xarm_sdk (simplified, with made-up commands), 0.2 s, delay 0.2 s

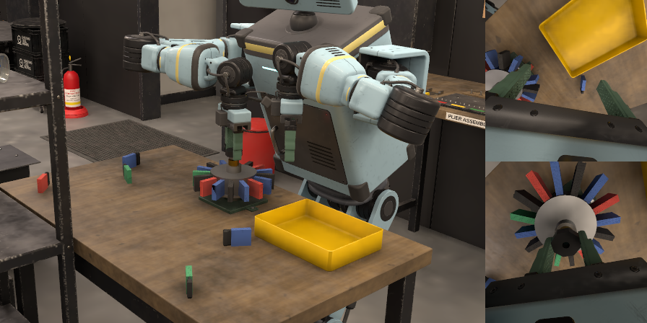R 294 -31 134, 1 1 -100, 30 96 1, 40. L 309 188 206, 0 0 -100, 68 73 0, 110. Base. Camera 1363 1268 682, -61 -72 -32, -77 64 2
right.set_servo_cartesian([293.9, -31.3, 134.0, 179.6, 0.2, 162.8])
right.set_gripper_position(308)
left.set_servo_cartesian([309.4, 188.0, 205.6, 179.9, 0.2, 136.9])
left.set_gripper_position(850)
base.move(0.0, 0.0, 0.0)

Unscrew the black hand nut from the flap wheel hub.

right.set_servo_cartesian([293.4, -29.4, 134.1, 180.4, 0.1, 217.7])
right.set_gripper_position(236)
left.set_servo_cartesian([309.3, 188.9, 205.4, 179.9, 0.2, 137.0])
